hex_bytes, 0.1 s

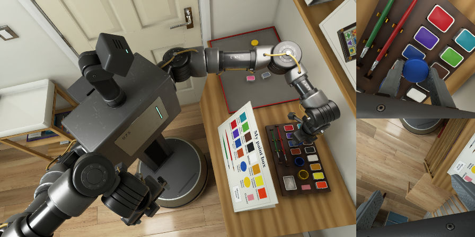R -184 688 64, 0 100 0, 67 0 74, 110. L 381 1088 361, -1 100 0, 89 0 45, 40. Base. Camera 1178, -14 90 42, 99 16 0

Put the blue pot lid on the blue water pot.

800800800800800800000715777804809802797B17800800800
